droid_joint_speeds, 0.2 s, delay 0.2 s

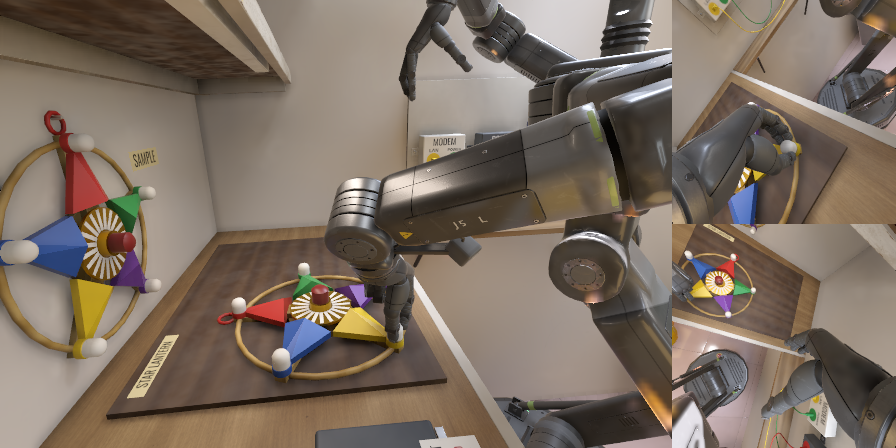R joints 125 -10 -70 76 -72 104 -119, 269 155 1271, -33 -24 -91, 78 48 -40, 96, tips 15 -12 123, 21 106 124, 4 106 125, -13 107 122, -28 104 102. L joints 85 127 -106 114 124 -67 -95, 130 480 909, -1 0 -100, -40 92 1, 16, tips 16 -31 125, 24 -61 125, 6 -63 125, -10 -43 56, -22 -42 51. Torso joints 323. Base. Camera -117 823 1211, 69 -65 -31, -69 -72 -4

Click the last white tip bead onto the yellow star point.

[0.00, 0.00, 0.00, 0.00, 0.00, 0.00, 0.00, 0.00, 0.000, 0.000, 0.000, 0.000, 0.000, 0.000, 0.000, 0.000, 0.000, 0.000, 0.000, 0.000, 0.000, 0.000, 0.000, 0.00, 0.01, 0.02, 0.01, 0.00, -0.01, 0.01, 0.81, -0.001, 0.058, 0.012, 0.005, -0.027, 0.006, 0.000, -0.027, 0.007, 0.000, 0.000, 0.000, 0.000, 0.000, 0.000, 0.000, 0.000, 0.000, 0.00]
